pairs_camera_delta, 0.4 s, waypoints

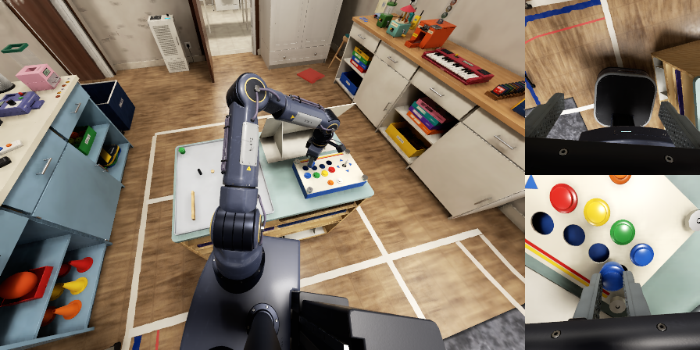R 228 -64 811, 0 56 83, -56 69 -46, 23. L -467 332 234, 0 55 83, 12 -83 55, 110. Base. Head -83 57. Camera 755, 0 -55 -83

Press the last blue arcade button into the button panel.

R: position x=+66 y=-10 z=+7 rotation rx=+0.5 ry=+0.5 rz=+0.4 grip=-23 | L: position x=+0 y=+0 z=+0 rotation rx=+0.0 ry=+0.0 rz=+0.0 | base forward=+1 left=+0 turn_left=+0.0 | head pan=+0.1 tilt=+0.0
